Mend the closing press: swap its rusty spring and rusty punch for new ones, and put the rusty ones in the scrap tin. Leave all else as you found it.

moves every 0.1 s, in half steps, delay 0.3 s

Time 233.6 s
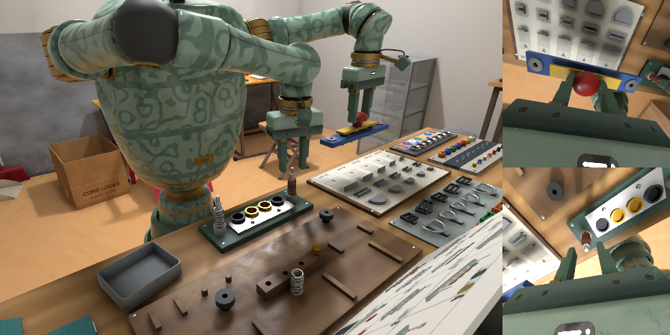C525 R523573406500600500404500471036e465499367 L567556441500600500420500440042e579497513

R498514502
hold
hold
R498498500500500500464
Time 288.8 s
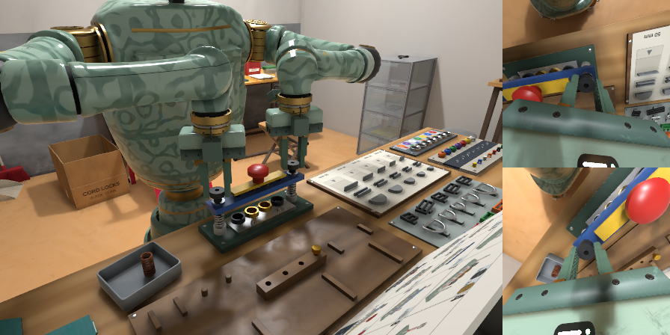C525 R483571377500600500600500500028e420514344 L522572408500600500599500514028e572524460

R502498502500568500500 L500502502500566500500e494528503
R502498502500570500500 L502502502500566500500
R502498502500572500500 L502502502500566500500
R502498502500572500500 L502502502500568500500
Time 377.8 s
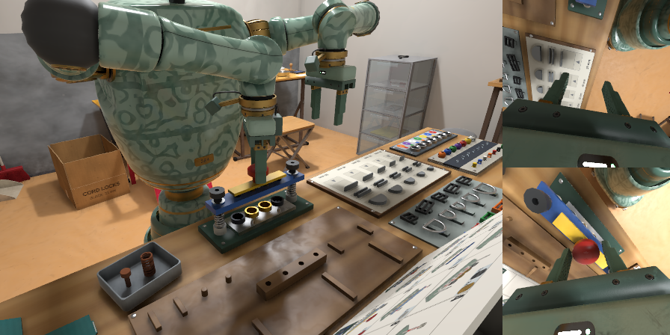C525 R503568392500600500469500595054e445497353 L545554434500600500441500581060e581498497

R498498500502390500500
R500498500500392500500
R500498500500392498500
R498500500502392500500
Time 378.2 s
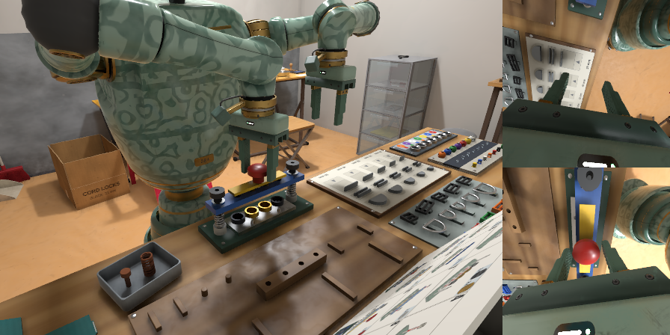C525 R503568392500600500410500544054e446493354 L545554434500600500441500581060e581498497

R498500500502392500500
R500498502500392500500
R500498502500392500500
R500498500500400500460
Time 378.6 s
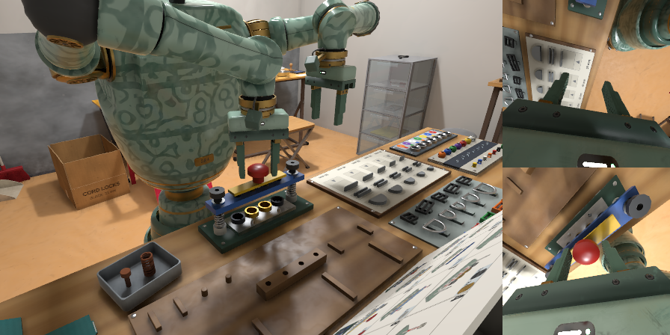C525 R503568392500600500403500477054e446491355 L545554434500600500441500581060e581498497

R498500500502436500460
R498500500500484500460
R498500500500542500500
R500498500498584500500
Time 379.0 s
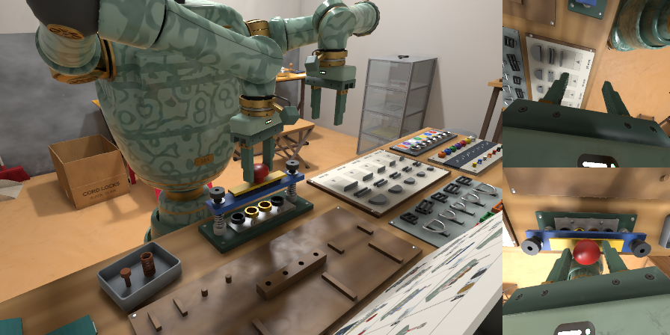C525 R503568392500600500445500416054e446488356 L545554434500600500441500581060e581498497

R500498502500604500490
R500500500500608500490
R500498500498608500490
R500498500498608500500
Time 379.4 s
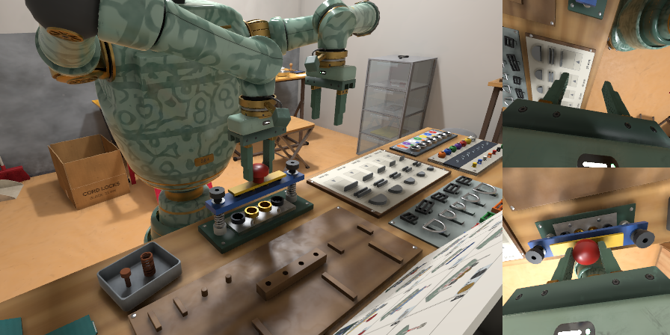C525 R503568392500600500418500443042e446489356 L545554434500600500441500581060e581498497

R500498502498608500500
R500498502498610502500
R500498502498608502500
R500500502498608500500
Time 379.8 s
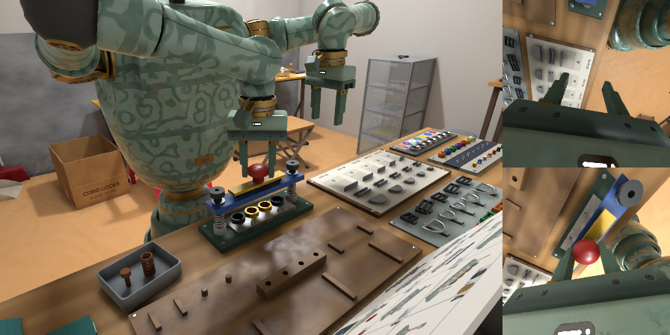C525 R503568392501600500404500528042e445493354 L545554434500600500441500581060e581498497

R500500502498608500500
R500498502500608502500
R500498502500608502500
R500498502498610500500
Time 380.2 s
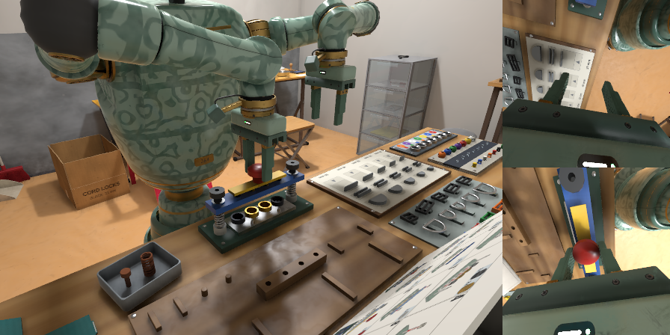C525 R503569392501600500444500583042e445495353 L545554434500600500441500581060e581498497

R500498502498610500500
R500498502498608500500
R500498502500608502500
R500498502500608502500
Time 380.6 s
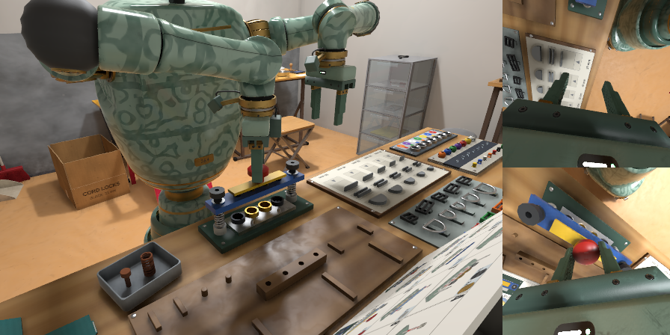C525 R503569392501600500529500596042e445500352 L545554434500600500441500581060e581498497

R500498502498608500500
R500498502498604500500
R500498502500590500500
R500498502500576502500
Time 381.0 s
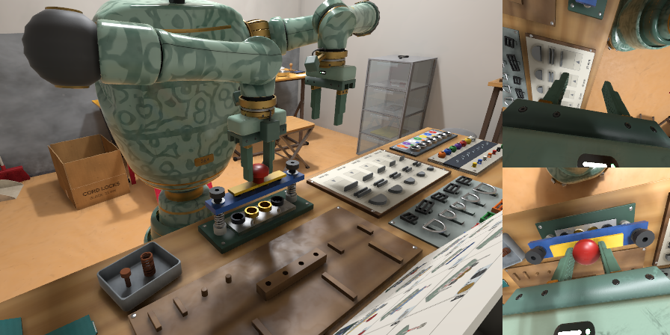C525 R503569392500600500583500555042e444503352 L545554434500600500441500581060e581498497

R500498502500568502500
R500498502500566500500
R500498502498564500500
R500498502500564500500
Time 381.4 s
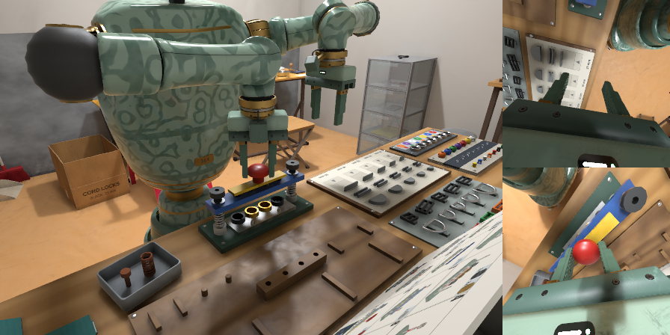C525 R503569392500600500600500496042e444507351 L545554434500600500441500581060e581498497

R500498502500566500500
R500498502500566500500
R500498502500566500500
R500498502500564502500
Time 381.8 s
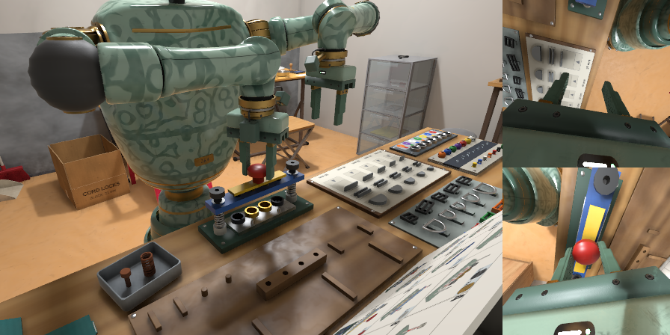C525 R503569392500600500587500451042e444511351 L545554434500600500441500581060e581498497

R500498502500542502500
R500498502500518500500
hold
hold
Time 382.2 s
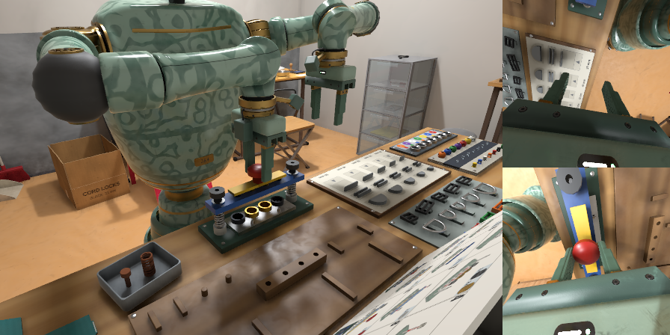C525 R503569392500600500558500418042e444514351 L545554434500600500441500581060e581498497

R502498502500506500520
hold
hold
hold
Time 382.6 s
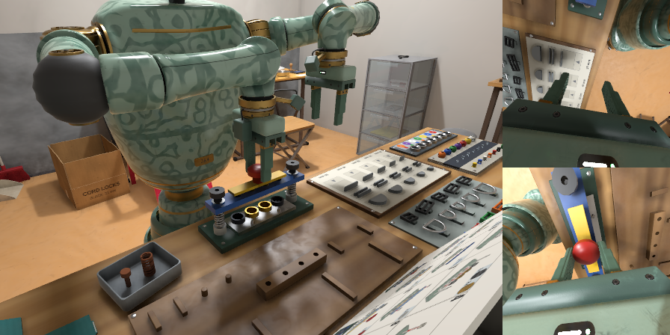C525 R503569392500600500557500418044e444515351 L545554434500600500441500581060e581498497

R498496500
R498482500
R498464500
R492436497
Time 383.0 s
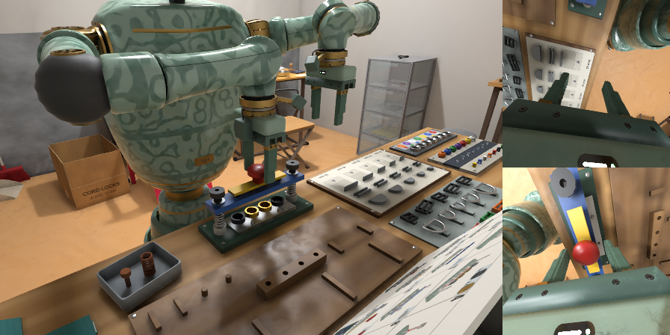C525 R503568392500600500555500417062e444515351 L545554434500600500441500581060e581498497

R481414491
R455412478
R431428467
R409458458
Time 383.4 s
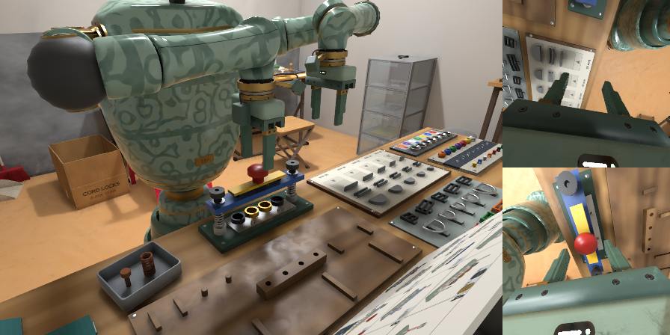C525 R502559391500600500555499416062e444510351 L545554434500600500441500581060e581498497

R400482451
R398496452
R407500456
R429502469
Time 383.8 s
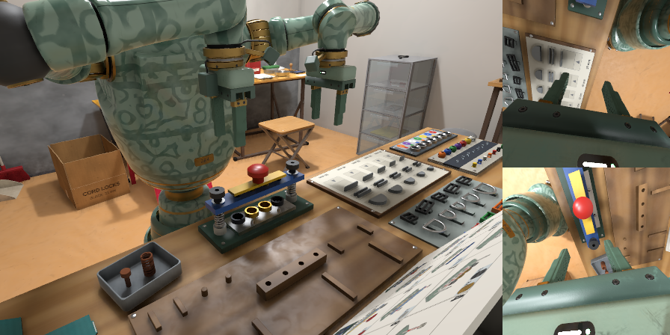C525 R484546383501600500555499417062e424501345 L545554434500600500441500581060e581498497

R455500480
R479500491
hold
R498502500500500502500
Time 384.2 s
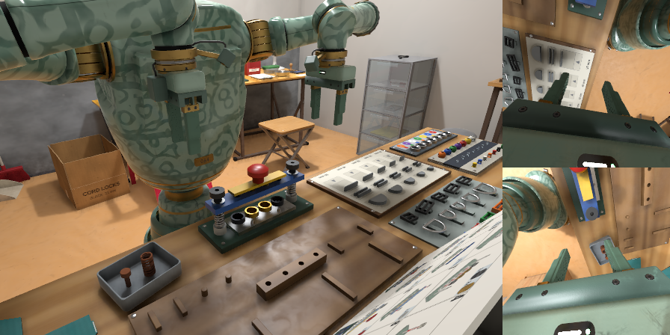C525 R469546376501600500555499417062e406502343 L545554434500600500441500581060e581498497

R500500500
hold
hold
hold
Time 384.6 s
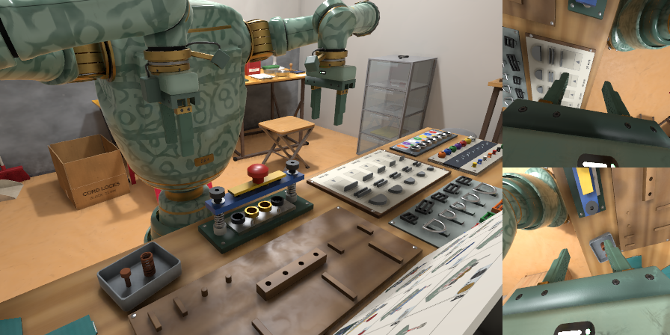C525 R469546375500600500555500417062e405502343 L545554434500600500441500581060e581498497

hold
hold
hold
hold
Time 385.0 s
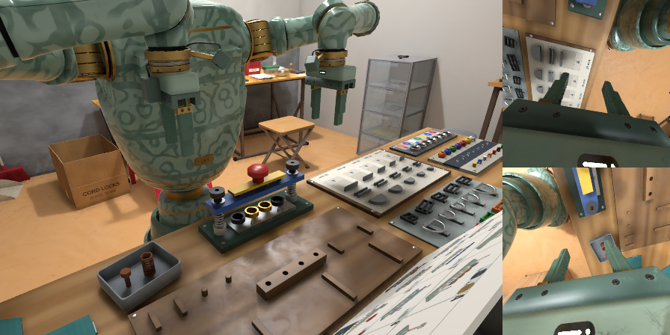C525 R469546375500600500555500417062e405502343 L545554434500600500441500581060e581498497

hold
hold
hold
hold
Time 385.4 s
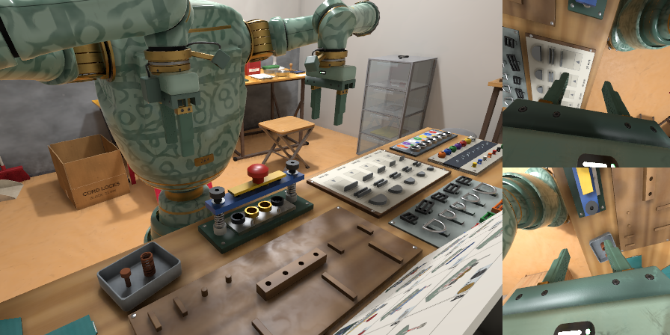C525 R469546375500600500555500417062e405502343 L545554434500600500441500581060e581498497

done
